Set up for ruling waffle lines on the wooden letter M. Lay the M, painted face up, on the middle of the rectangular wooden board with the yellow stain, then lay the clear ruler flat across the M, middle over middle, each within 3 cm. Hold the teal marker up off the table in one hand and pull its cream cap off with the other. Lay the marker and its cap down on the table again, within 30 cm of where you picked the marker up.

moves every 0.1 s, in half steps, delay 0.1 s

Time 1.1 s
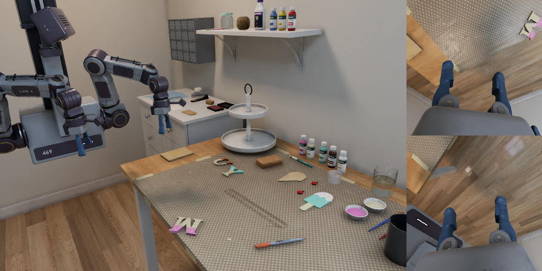C521 R393606502507599508507508401072e328546502 L458610551506599491478492403072e395539564

hold
R500496500 L500496500
R500488500e500488500 L500488500e500488500
R500476500e500474500 L500476500e500474500
R500462500e502460499 L500462500e502458499
R500448500e500450500 L500448500e500450500
R500436500e499444506 L500436500e498444504
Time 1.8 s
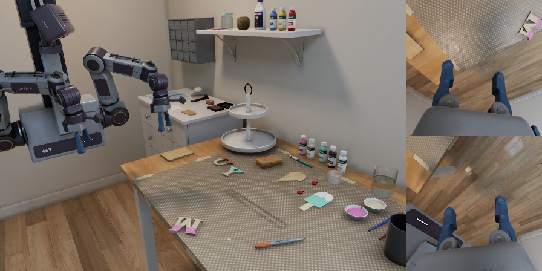C521 R393603502507599508507508401072e327543502 L458607551506599491478492403072e395536565

R500434500e499442506 L500434500e498444504
R500438500e500444504 L500438500e499444503
R500444500e501446502 L500444500e500446500
R500446500e501446502 L500444500e501446502
R500448500e500446500 L500448500e500446500
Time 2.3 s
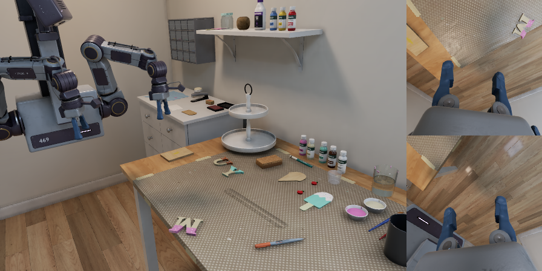C521 R393590502507599508507508401072e327531502 L458594551506599491478492403072e394525565

R500446500e500446500 L500448500e500446500
R500446500e500446500 L500446500e500446500
R500448500e502446499 L500448500e502446499
R500446500e500446500 L500444500e500446500
R500446500e500446500 L500446500e500446500
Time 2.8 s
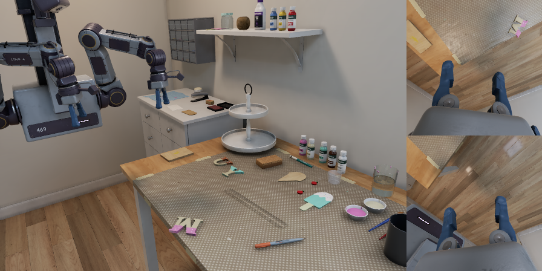C521 R393579502507599508507508401072e327520503 L458583551506599491478492403072e394514565

R500448500e500446500 L500448500e500446500
R500448500e502446499 L500448500e502446499
R500446500e500446500 L500446500e502446499
R500446500e500446500 L500446500e500446500
R500450500e501448497 L500450500e502446499
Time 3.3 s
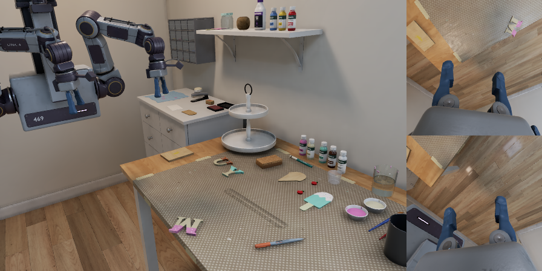C521 R393568502507599508507508401072e327509502 L458572551506599491478492403072e394503565

R500460500e502450492 L500460500e503448493
R500472500e502464492 L500474500e503462493
R500486500e500480496 L500486500
hold
hold
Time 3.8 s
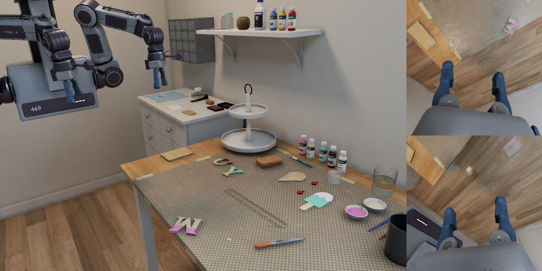C521 R393560502507599508507508401072e328500501 L458564551506599491478492403072e395493564

hold
hold
hold
B505500506
B515499517
B528498532
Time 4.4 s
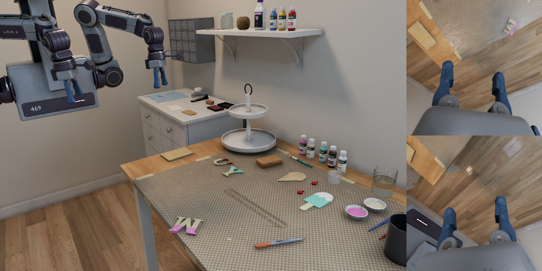C521 R394560502507599508508508401072e328500501 L458564551506599491479492403072e395493564

B541497546
B551497559
B559497567
B564497573
B566498575
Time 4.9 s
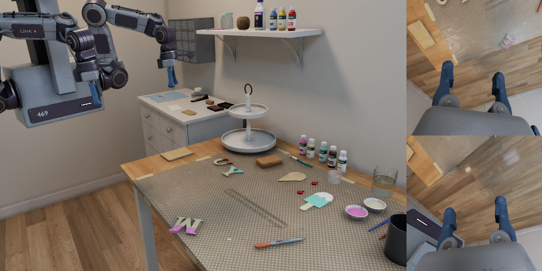C521 R418560491505599510528508404072e351500480 L472564552508599492498492400072e405493554

B565498575
B562498571
B555498564
B547498555
B536498543
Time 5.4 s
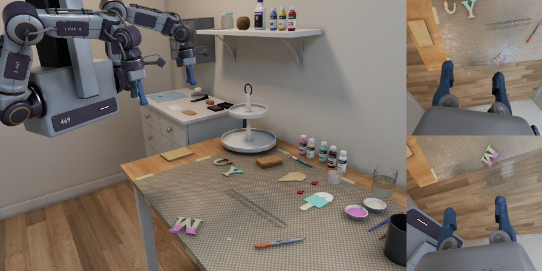C521 R453560484503599511551508414072e391500456 L489564557510599494524492403072e424493542

B524498528
B511499513
hold
hold
hold
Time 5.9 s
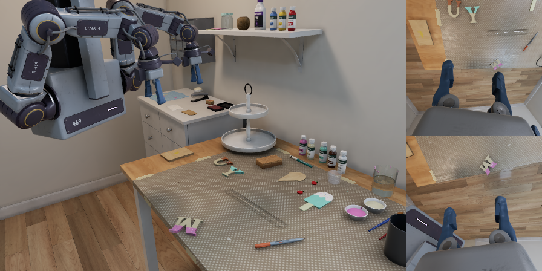C521 R462560485502599511557508418072e406500451 L493564560510599495530492405072e432493539

hold
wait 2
L502502499500498500500
L507508496501492502500
L511516491499484503500
L516524485500474504500
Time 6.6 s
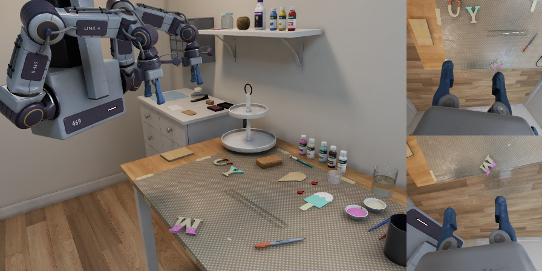C521 R462560485502599511557508418072e406500451 L493565559510599496533493406072e432493539

L522534479499466506500
L525544472500456507500
L528554466498448508500
L531564459498440508500
L531574452498432508500
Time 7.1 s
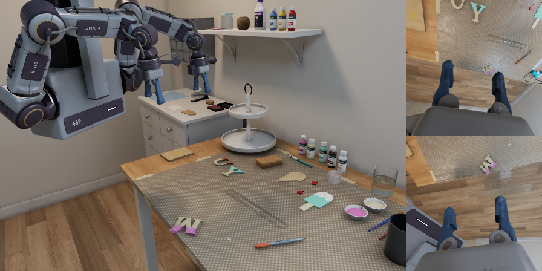C521 R462560485502599511557508418072e406500451 L498573554506600497558495419072e438495538

L529584446497424509500
L527594438495416510500e567532486
L521602432495410510500
L512610423493404512500
L505616416491398513500
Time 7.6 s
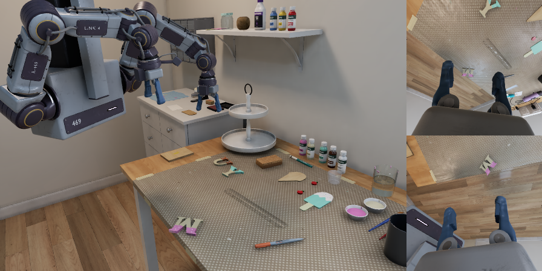C521 R462560485502599511557508418072e406500451 L503591542500600496593499463072e452500536

L495620411489390516500
L487620406489386519500
L478620403488380522500e568566495
L470616401487376525500e565570494
L464612400486372530500e561572499
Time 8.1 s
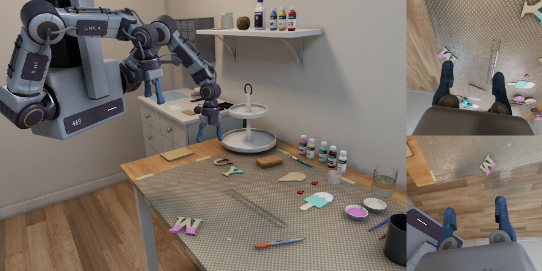C521 R462560485502599511557508418072e406500451 L502616523493599487591512540072e467512535

L458604401487370535500e559576503
L456594402486370537500e552576507
L456584405487370542500e546576509
L456574409489370545500
L458566415488372548500
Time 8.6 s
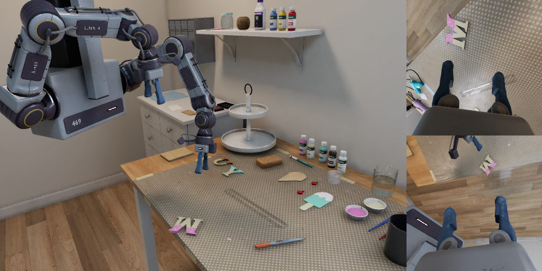C521 R462560484502599511557508418072e406500451 L493637503488594469519533593072e478527535

L464556421489376550500
L469548430489382550500
L474540438491390549500
L480534446491398549500e517560515
L484530453491406546500e512554511
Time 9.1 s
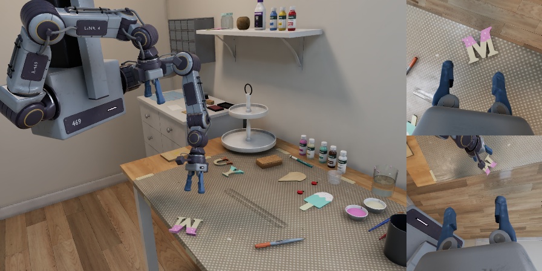C521 R462560485502599511557508418072e406500451 L486648488489588453433529569072e485542538

L490526462493416540500
L494520468493426538500
L497516476494438532500
L501512483496450527500
L500510488496464519500
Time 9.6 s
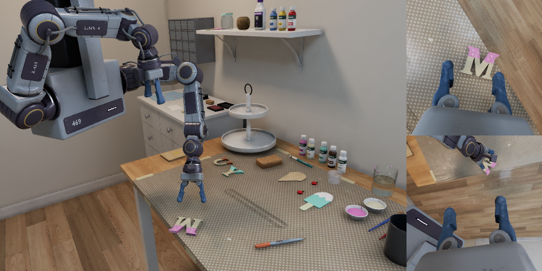C521 R462560485502599511557508418072e406500451 L484652481494583444402507521072e487552540

L499506491498476511500
L500502496499488506500
hold
hold
hold
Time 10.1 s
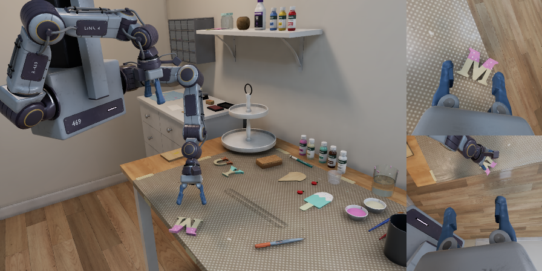C521 R462560485502599511557508418072e406500451 L484653480496582443400500507072e487555542

L499522479500500500474
L497544459
L495566441
L496574438
L496572450
L497560466
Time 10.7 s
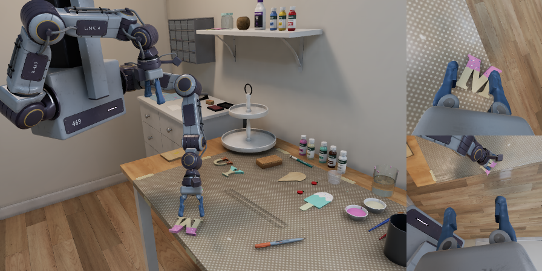C521 R462560484502599511557508418072e406500451 L484662472496582443400500507052e484565535

L497548481
L499536491
L499524498
hold
L500504500
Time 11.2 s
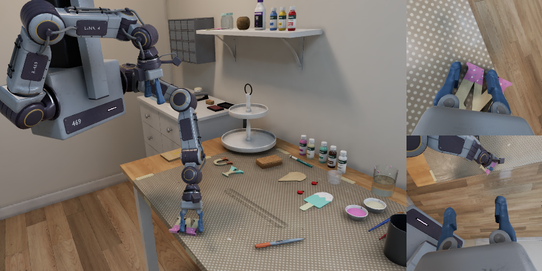C521 R462560485502599511557508418072e406500451 L483672467496582443400500507046e480575531

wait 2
L500504500500498500490
L500504500500498500490
L500504500500498500490
hold
L498504501501500502460
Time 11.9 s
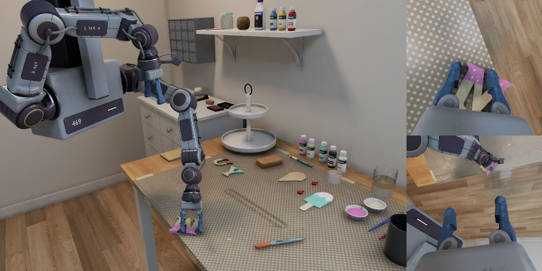C521 R462560485502599511557508418072e406500451 L483672467497582442400500506043e480575531

L498504501501500502462
hold
hold
hold
hold
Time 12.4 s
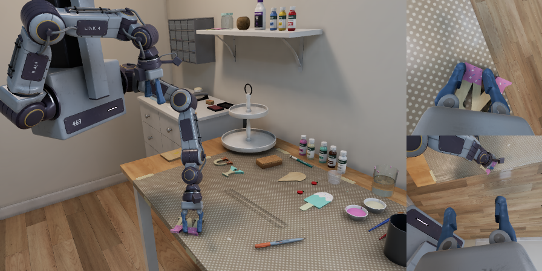C521 R462560484502599511557508418072e406500451 L484672467497582442400500506030e480575531

R499504498 L496502500
R494516490501500497500 L496490500
R489532479501502494500 L497472502
R483548466503504493500 L501446509
R482560457503504491500 L508426523502496499500
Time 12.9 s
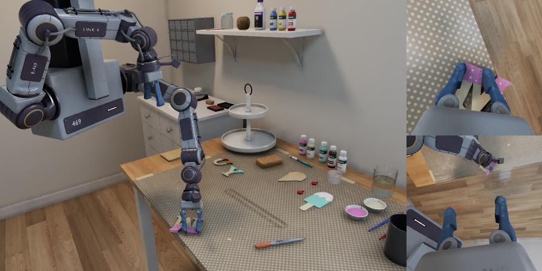C521 R461562483503599511557507418072e405500448 L483671467496582442400500506029e481574531

R480568454503504491500 L516424554503490501500e532412539
R479570452502504489500 L525434586503482501500
R478572450502506489500 L532454613506478501500
R478570450504506488500 L534472628506474501500
R478572450504504488500 L535484632506472501500
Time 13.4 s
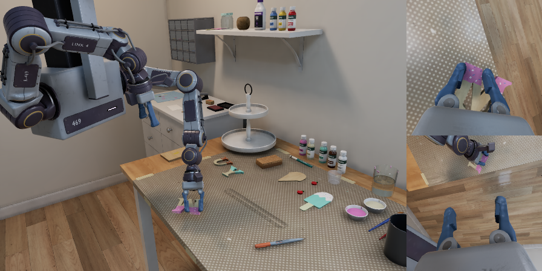C521 R457576474511599513555505416072e403505434 L487657479501583444400500498029e487558540

R476572449502504489500 L534490635504472502500
R476572451503504491500 L536490634503472501500
R478570450503506491500 L537490635503472501500
R478570450505506490500 L536490634503472501500
R478572450504506488500 L534490635502470499500
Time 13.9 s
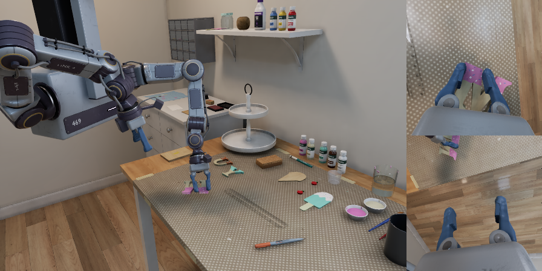C521 R452591463519597515552503415072e400512421 L494654507512584447402500478029e490552561

R476572449502504489500 L534490635500470500500
R476572449502504489500 L534490635500470500500
R478570450502504489500 L536490634500472500500
R478572450502504489500 L536490634499472498500
R476570451504506488500 L536490634499472498500e458486582
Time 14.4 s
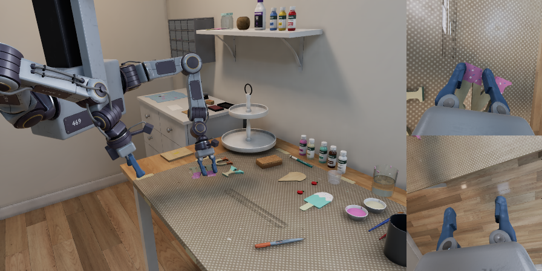C521 R448606453527595517550502413072e396521411 L502652534522584451409500459029e485548583

R475572450505506490500 L536490634498472497500
R476570449505506490500 L536490634498472497500
R478568450503504491500 L535490632496472498500
R481562455503504491500 L532490624496474498500
R482554461502504492500 L530492609496476498500
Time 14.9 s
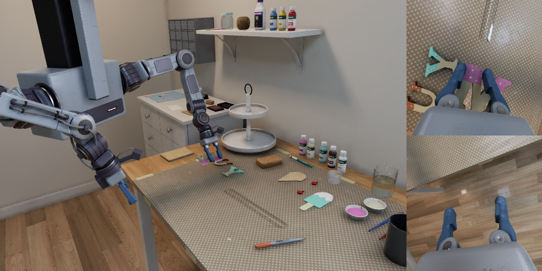C521 R443620443535591520547501412072e387534401 L509649562533583455419500442029e476546599

R488536474 L521494574
hold
L506498513
hold
hold
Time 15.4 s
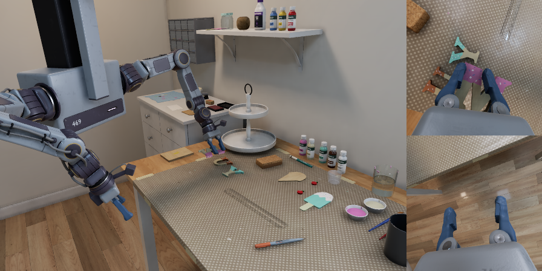C521 R441627438539590520545500411072e382540398 L513648576538582457425500433029e472546604

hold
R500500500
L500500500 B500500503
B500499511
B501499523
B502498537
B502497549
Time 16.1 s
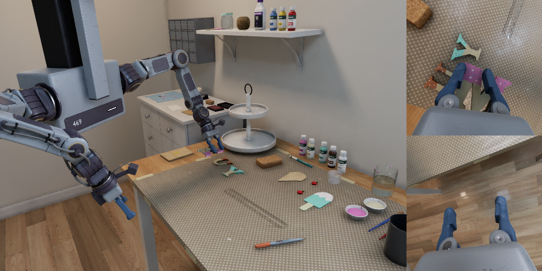C521 R443627439538590521548500412072e386540398 L511648580539582458428500431029e469546606

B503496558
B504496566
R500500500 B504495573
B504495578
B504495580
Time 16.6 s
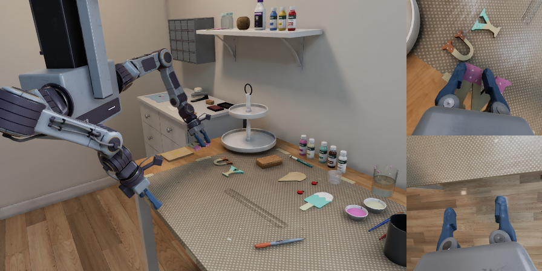C521 R459627450533590529566500425072e412540398 L495648602548582468444500417029e448546619

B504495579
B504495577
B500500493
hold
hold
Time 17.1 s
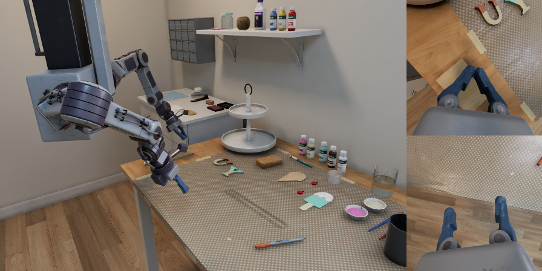C521 R472628465525590535581500441072e438540403 L474648622553582479464500407000e425546627

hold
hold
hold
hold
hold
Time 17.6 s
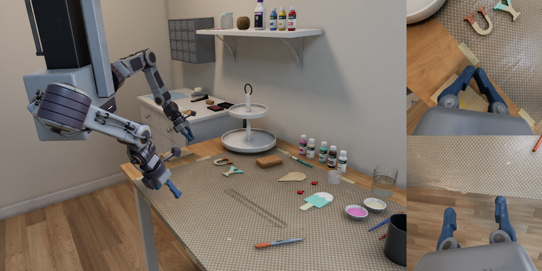C521 R469627460528590534577500436072e431540401 L480648616552582476458500409000e431546625

hold
hold
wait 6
B494500508
B483501524
B470501542
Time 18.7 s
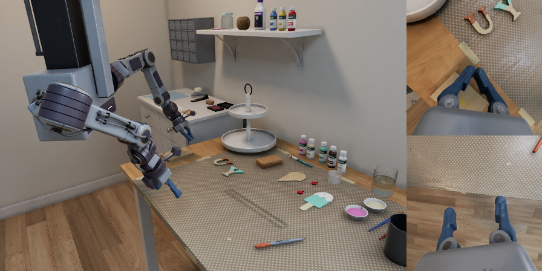C521 R469627461527590534578500438072e431540401 L478648617553582477460500408000e430546625

B461501555
B457500560
B460500557
B468500545
B481501527
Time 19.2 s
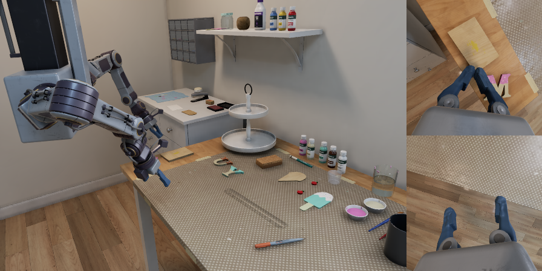C521 R456628478520590539589500454072e432540411 L434648633556582487478500402000e389546631

hold
hold
hold
hold
hold
